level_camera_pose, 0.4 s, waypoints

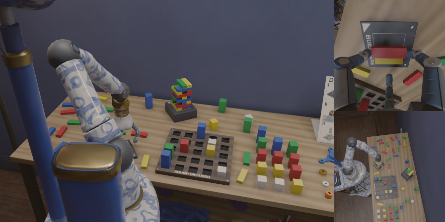R -179 873 1101, 0 100 -1, 12 1 99, 82, tips 0 -52 147, 42 25 147, -40 23 147. Base. Camera 915, 0 54 84, 100 0 0
R455718525500600499512501599082t500500500i500500500m500500500 B500500500

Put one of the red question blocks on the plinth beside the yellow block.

R456722526500600499512501599084t500498500i501500500m499500500
